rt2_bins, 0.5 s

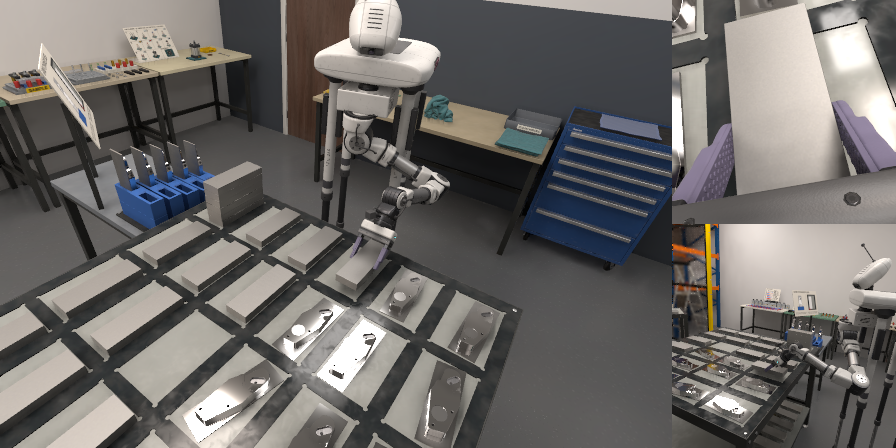R 701 174 50, 68 -18 -71, -26 -97 0, 75. Base. Camera 1590 329 820, -78 -23 -58, -32 94 6

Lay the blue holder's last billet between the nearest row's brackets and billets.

0 129 127 108 127 128 128 105 128 128 128
